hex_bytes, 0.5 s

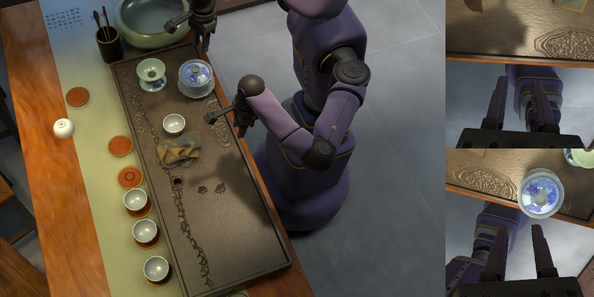R -61 1060 921, -8 99 -15, -66 6 75, 26. L 43 1141 700, -13 99 -4, -29 0 96, 26. Camera 1287, 0 87 49, 100 0 0

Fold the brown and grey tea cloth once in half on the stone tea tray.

63973893791C9813F99C99B8ABBAA37F59B688F9E2
